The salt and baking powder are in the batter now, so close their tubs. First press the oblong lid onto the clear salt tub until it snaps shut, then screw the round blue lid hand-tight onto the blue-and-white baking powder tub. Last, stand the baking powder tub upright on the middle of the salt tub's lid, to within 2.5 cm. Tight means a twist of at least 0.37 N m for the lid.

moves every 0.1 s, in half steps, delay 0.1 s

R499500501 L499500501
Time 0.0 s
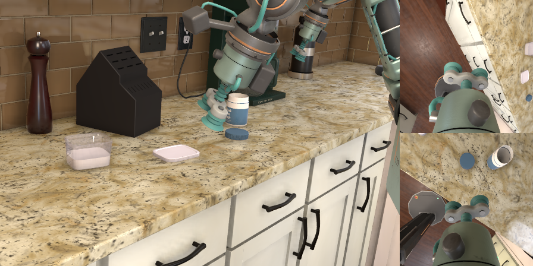C517 R581555632469594510483484597040e600491557 L512546423464592518487476596040e587490456

Re514492498
Re535482497
Re551476496
R501500499e555474498
R496502496501496501500e541482497 L500500503503498500500
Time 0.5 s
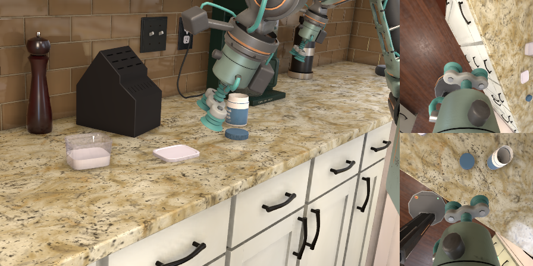C517 R581555632469594510482484597040e609487556 L512546423464592518487476596040e587490456

R486504491503490500500e516494494 L495502510507492499500
R469506485508478500500 L488504522514484498500
R453508476513466502500 L482506533521474497500
R439514467515456505500 L478508544531466496500
R429518462518448505500 L477508554537462493500
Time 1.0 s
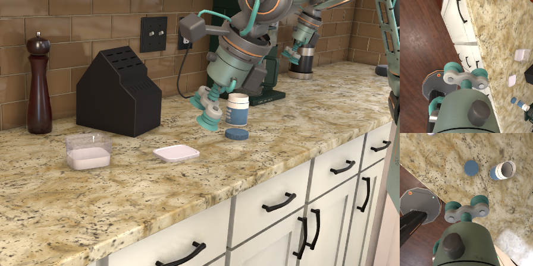C517 R572557627465593510461476589040e608488553 L508547430462589525470463588040e587489455

R424520459521442505500e480512478 L474508560540460490500
R421524456524442505500e494506481 L472510561541458489500
R421528456525442507500e503500489 L472510561543458487500
R422530457527444505500e509496497 L474508560542460486500
R422532457527444505500e500500500 L475510558543462485500
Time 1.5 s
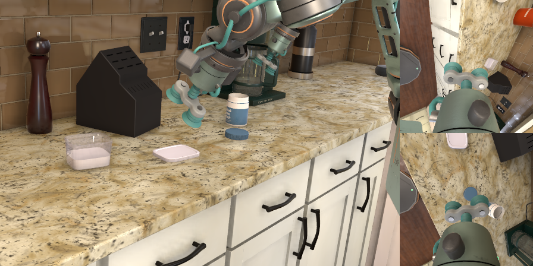C517 R552564615456590509425458551040e606489549 L501550446459581542438441552040e586489451

R421534456527444502500e490506501 L475512561543462482500
R420538454530444500500e475514496 L474514560542464480500
R418542456531442498500e469516499 L472516558543464479500
R418546456530442497500e466516504 L472516558545466478500
R418546456531444496500e470514514 L474516560545468478500
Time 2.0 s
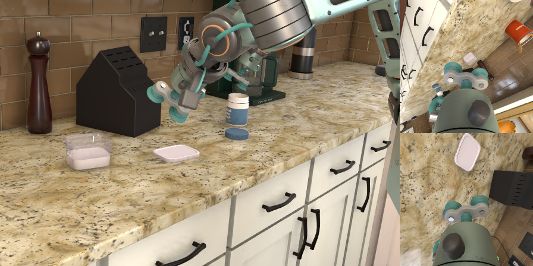C517 R531575604453588509412453496040e600492550 L494554461456569557418444505040e583491448

R418546456531444496500e471514522 L474516560543468476500
R420548454530444494500e468518527 L474518560543470473500
R424548459528446495500e465520527 L472518561545472472500
R433544464526452495500e463522518 L472518561544472471500
R449534471520464498500e467522509 L472520561541472468500
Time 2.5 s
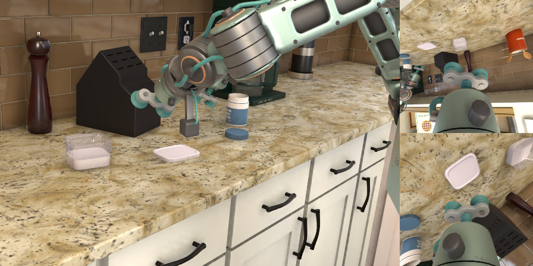C517 R511587593453588508425465444040e591497555 L487558477454555569411471464040e575495444

R465522480513476499500e479516503 L472522564538472465500
R482510489507488499500e489510502 L471524568536470459500
R496502498503496500500 L469524570533468456500
R500500500 L469526572530468456500
L469526572530468456500
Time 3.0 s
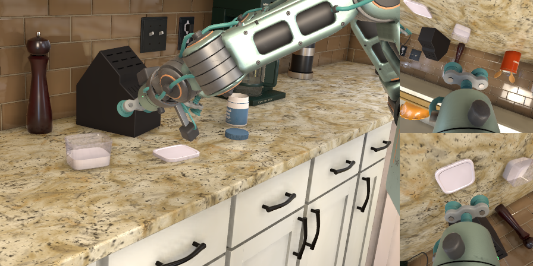C517 R506590590452587509432469433040e588500556 L479565495453550573423518439040e567501447

L469528572530468453500
L468528571530468453500
L468530571531468454500
L468530571531468454500
L468532571530468453500
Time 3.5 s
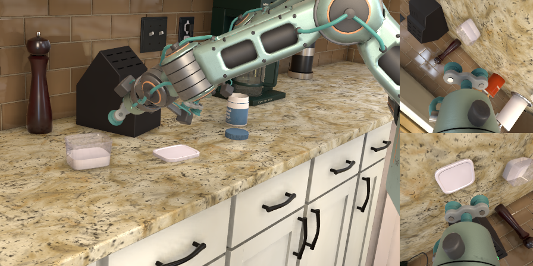C517 R506590590452587509432469434040e588500556 L470573514453550573459561432040e558511452

L466532572530468453500
L468532571529468454500
L468534571530468456500
L469532567529470457500
L472528558527474461500
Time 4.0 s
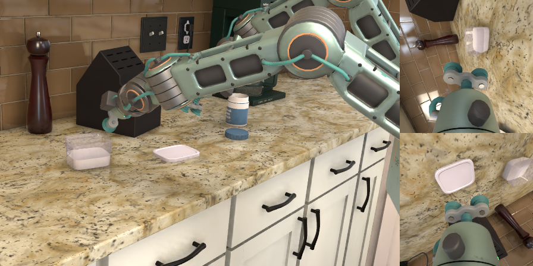C517 R506590590452587509432469434040e588500556 L461581533454550573508584447040e548526458

L478520544519480471500
L488514531512486481500
L494506517507492490500
hold
hold
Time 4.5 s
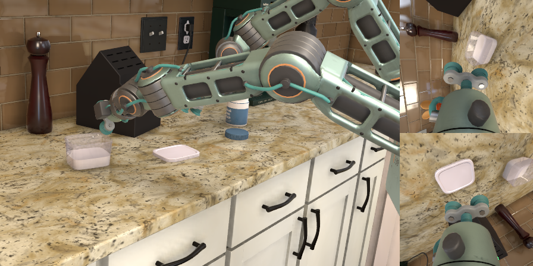C517 R506590590452587509432469434040e588500556 L458585540453550573527587458040e545534462

hold
R500506500 L501506499
R501520501e500518500 L500520500e501518504
R501536501e500536500 L500538500e501536504
R500544500e501546499 L500546500e501546501
R499538499e503542500 L500540500e501542499
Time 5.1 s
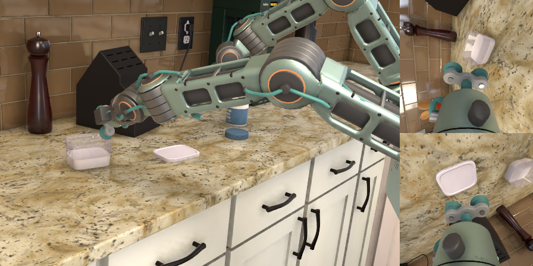C517 R506596590452587509432469434040e587506556 L458590540453550573527587458040e545540462

R500526497e503530500 L500526500e500530500
R501510499
hold
R501500501
hold
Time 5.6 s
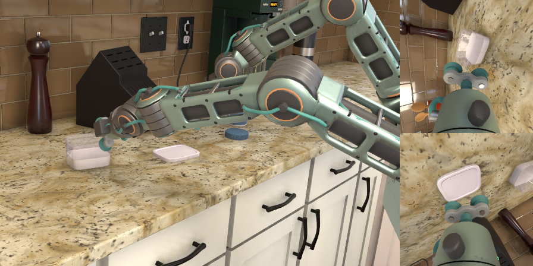C517 R506600590452587509432469434040e588509556 L458594540453550573527587458040e546544462

hold
R497506500500500494500 L500504503504500502500
R494512500498500489500 L498508507510500505500
R489526502497500479500 L492516515517500509500
R484536504494500470500 L488524522522500515500
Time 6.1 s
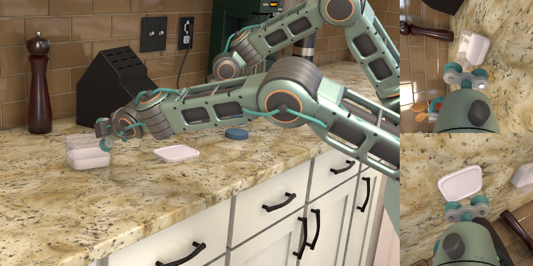C517 R505602590457590508430472434040e585512558 L458596541452545575525589462040e544547462

R480544505493500466500 L485528525528500518500
R480544505493500463460 L488528525529502519500
R481544504493500463500 L488526525529502519500
R484542504493500466500 L488526525529500519460
R487540504495500472500 L488526525529500517500
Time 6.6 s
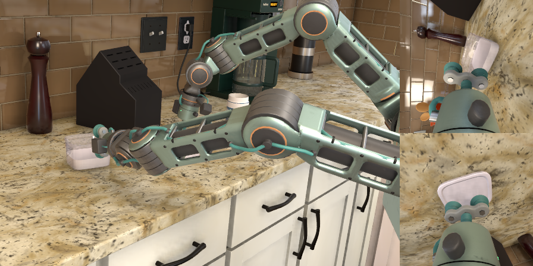C517 R500613591488599502425492435000e572525569 L454603548448518583510598485040e539565463

R490536504498500480500 L489524524526500517500
R494530500499500490500 L491518522519500512500
R499524499 L491510519512500508500
R503516500 L491504517
R503516500500500500500 L492502521
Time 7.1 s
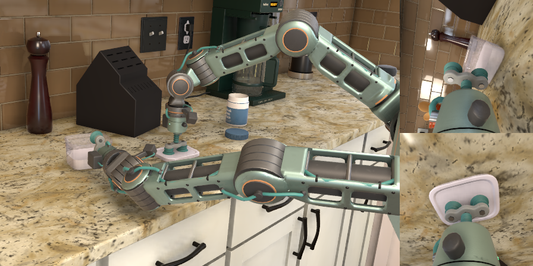C517 R498620591500600500424500435000e567532572 L452607554447498585499600502000e541587470

L492498527499500501500e523558539
L488504517e527558541
L486512505499498499500
R497502503 L496500501500500500500
hold
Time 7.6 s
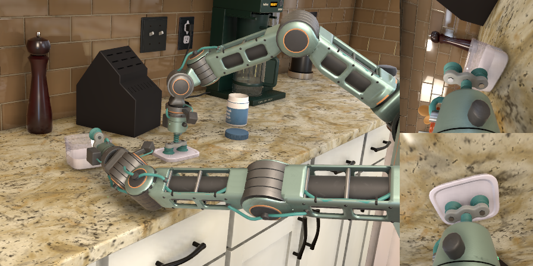C517 R498620591500600501424500435000e567533573 L450606557447499585499600500000e543594475

hold
hold
R500502500 L501500499
hold
R500504500 L500500500
R500508500 L500500503
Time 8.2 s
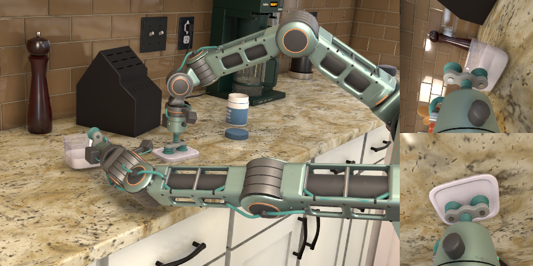C517 R498620591500600500424500435000e567533573 L449606557447500585500600499000e544594476

R500510500 L500500503
R500514500 L500500503
L500500503
hold
hold
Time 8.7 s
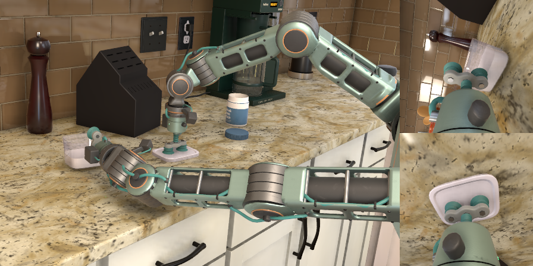C517 R498620591500600501424500435000e567533573 L449605558447501585500600499000e545596478

hold
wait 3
L501500504
hold
L501500501
hold
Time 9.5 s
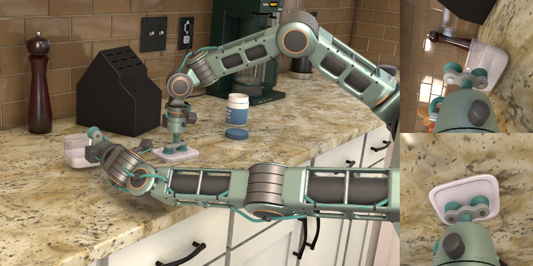C517 R498620591500600500424500435000e567533573 L449605558447501585499600499000e545596478

hold
R500506500 L501498501e497500494
R500498500 L503492503
R499482496 L510482505504500504500
R496462490 L517482495504498504500
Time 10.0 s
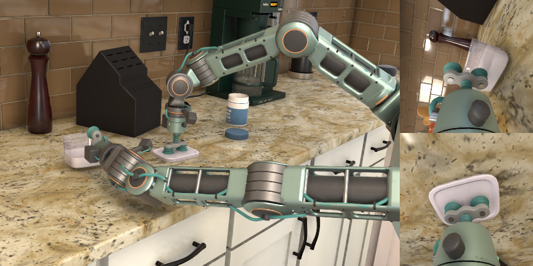C517 R498620591500600500424500435000e568532572 L449605559447501585499600499000e543591474

R491444478500498500500e507486499 L531486477506494503500e473406438
R486436464500496500500e510482490 L544492468506492500500
R479434448500494500500 L554498464504490502500
R474434437499494501500 L559500464504488502500
R469440428499494501500 L564504460504486502500
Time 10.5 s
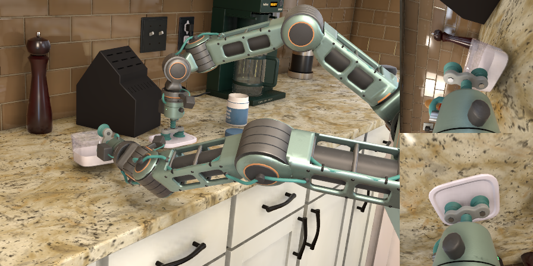C517 R494605582500600501426500432000e570528569 L459603551441501581500600498000e538565458

R468446424500494500500 L565502461506486503500
R465456418500492500500 L564504463506486503500
R464464414500492500500 L562506464506488503500
R462478412499492501500 L561506463507488505500
R462490409500492500500 L561504463507488505500
